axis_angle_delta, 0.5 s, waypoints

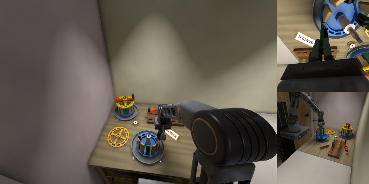R 417 79 188, 0 0 -100, -13 99 0, 8. Base. Camera 27 177 769, 80 10 -59, 12 -99 0

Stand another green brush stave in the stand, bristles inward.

position: -1.8 0.4 -1.9; rotation: 0.05 0.07 -1.00 7.0; gripper: 0.0
base: 0.0 0.0 0.0
